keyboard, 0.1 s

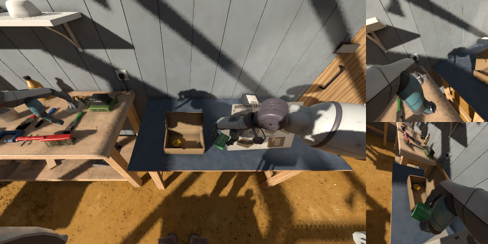R 194 511 337, 1 100 -1, -79 2 61, 44, tips 21 24 153, 29 89 154, 6 89 154. L -525 384 392, 27 96 9, -17 14 -98, 69, tips 22 -13 154, 30 -102 155, 6 -103 155. Base. Head 0 49. Camera 1517, 0 75 66, 100 0 0

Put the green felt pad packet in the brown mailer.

R> a21 w3 e6 x15
